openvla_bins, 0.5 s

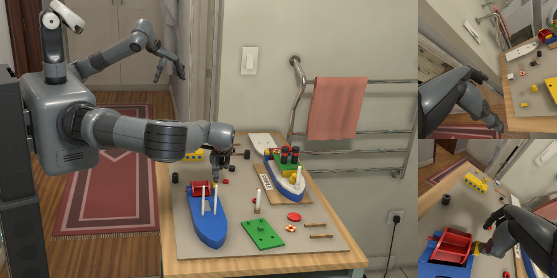R 26 120 1531, -3 91 41, 9 -41 91, 19, tips 17 22 123, 26 71 125, 6 44 75, -13 40 66. L -160 -247 1838, -4 90 42, -86 18 -47, 96, tips 17 13 122, 29 -106 123, 6 -107 125, -18 -107 121. Base. Camera 1711, 4 -90 -42

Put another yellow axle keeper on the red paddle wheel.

129 114 121 128 128 128 48 127 128 128 128 128 128 128 128 128 128 128 128 128 128 128 128 128 128 255 128 128 128 128 128 128 128 128 128 128 128 128 128 128 128
